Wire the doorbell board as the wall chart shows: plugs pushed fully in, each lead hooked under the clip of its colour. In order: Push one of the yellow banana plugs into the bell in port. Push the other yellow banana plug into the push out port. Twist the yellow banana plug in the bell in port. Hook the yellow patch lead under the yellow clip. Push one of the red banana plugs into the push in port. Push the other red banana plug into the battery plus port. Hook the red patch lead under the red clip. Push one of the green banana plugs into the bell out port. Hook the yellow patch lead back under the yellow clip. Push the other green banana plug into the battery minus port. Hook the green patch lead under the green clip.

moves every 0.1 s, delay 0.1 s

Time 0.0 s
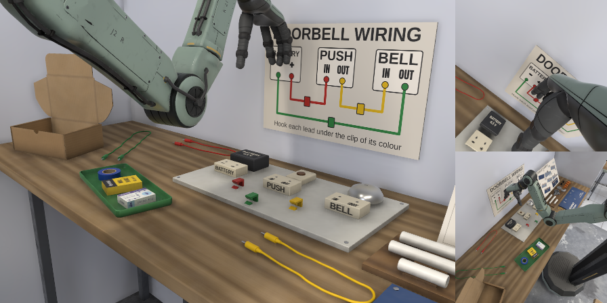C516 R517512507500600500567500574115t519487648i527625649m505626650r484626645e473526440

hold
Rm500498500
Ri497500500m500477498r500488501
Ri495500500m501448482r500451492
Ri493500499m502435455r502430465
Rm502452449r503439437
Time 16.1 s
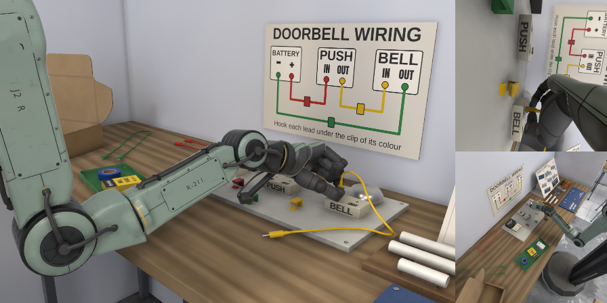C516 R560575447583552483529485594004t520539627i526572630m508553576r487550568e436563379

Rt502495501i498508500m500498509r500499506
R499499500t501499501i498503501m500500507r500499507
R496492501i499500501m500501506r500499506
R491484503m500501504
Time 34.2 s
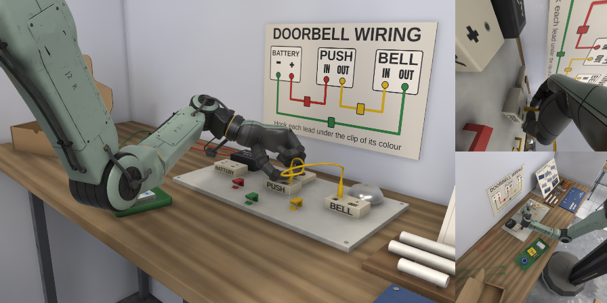C516 R535575468547561436586484548000t523543629i524571631m508552589r487548580e446555411

R500502500500491500500t503520488i505479487m500500496
R500503499500479500500m500500496r500500497
R500503498500473500500i504480488m500500496r500500497
R500503498500472500500m500500496r500500497
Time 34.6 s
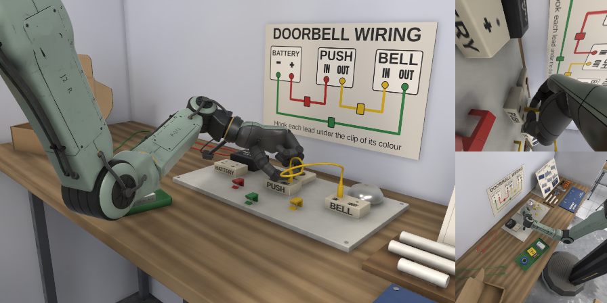C516 R536575469556561443578485560000t522543628i525567630m508553584r487548576e444558405

R500504499500472500500m500500496r500501497
R500504499501471500500m500500496r500501497
R500504499501474500500
R501504499500478500500m500501497r500501497
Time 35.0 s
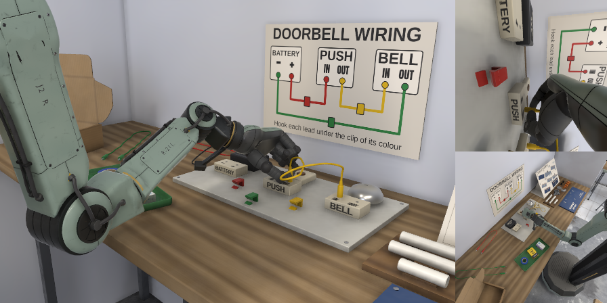C516 R536575470575561475542485589000t522544628i525568630m508553579r487549571e436563385

R501504499500480500500
R501504499501482500500
R501504499501483500500r500501498
R501504499500484500500
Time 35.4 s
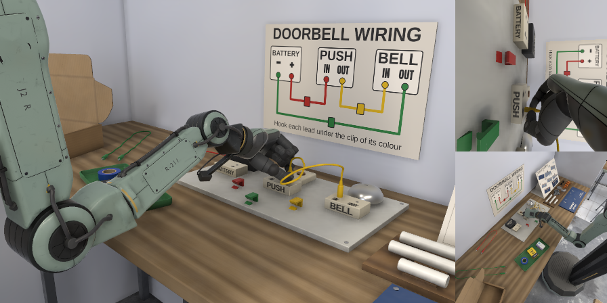C516 R537575470579561495518485597000t522544628i525568630m508554576r487550569e434563380

R501505500500484500500
R501505500500483500500
R501505500500483501500
R501505500500483501500
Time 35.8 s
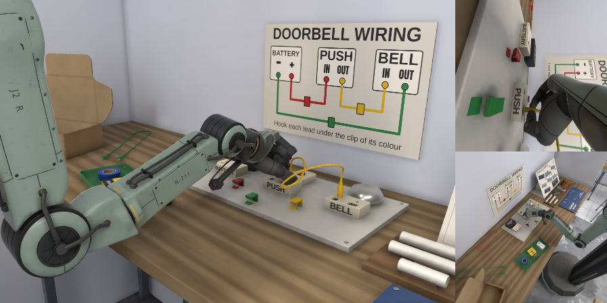C516 R537575471578561515493485599000t522544628i525568630m508554576r487551567e434563379

R501505500500481500500
R501506500500479500500
R501505500500479501500
R501505501500487501500
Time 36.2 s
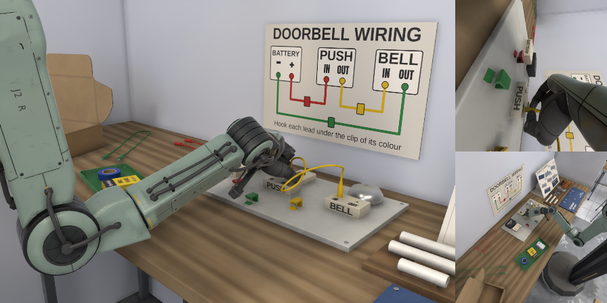C516 R536575472571560536466485593000t521544628i525568630m508554576r487551567e438563380

R501505501500495501500
hold
hold
hold
